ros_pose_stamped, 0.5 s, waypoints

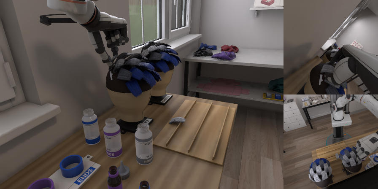R 808 91 293, 11 -34 -93, 46 -82 35, 20, tips 22 38 176, 22 95 178, 9 65 89, -14 61 79, -31 59 72. Base. Camera 220 517 449, 66 -64 -39, -71 -71 -4
pose: {position: {x: 0.8081, y: 0.0908, z: 0.2934}, orientation: {x: 0.954, y: 0.241, z: 0.011, w: 0.181}}
gripper: {position: 0.0201}
thumb: {thumb_x: 0.0224, thumb_y: 0.0384, thumb_z: 0.1764}
index: {index_x: 0.0222, index_y: 0.0953, index_z: 0.1778}
middle: {middle_x: 0.0095, middle_y: 0.0645, middle_z: 0.0891}
ring: {ring_x: -0.0144, ring_y: 0.0610, ring_z: 0.0792}
little: {little_x: -0.0312, little_y: 0.0594, little_z: 0.0717}
base: {forward: 0.0000, left: 0.0000, turn_left: 0.000}

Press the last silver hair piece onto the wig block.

pose: {position: {x: 0.7839, y: 0.0943, z: 0.3604}, orientation: {x: 0.954, y: 0.240, z: 0.010, w: 0.181}}
gripper: {position: 0.0244}
thumb: {thumb_x: 0.0214, thumb_y: 0.0340, thumb_z: 0.1764}
index: {index_x: 0.0212, index_y: 0.0987, index_z: 0.1779}
middle: {middle_x: 0.0094, middle_y: 0.0615, middle_z: 0.0991}
ring: {ring_x: -0.0144, ring_y: 0.0590, ring_z: 0.0842}
little: {little_x: -0.0312, little_y: 0.0574, little_z: 0.0757}
base: {forward: 0.0000, left: 0.0001, turn_left: 0.000}
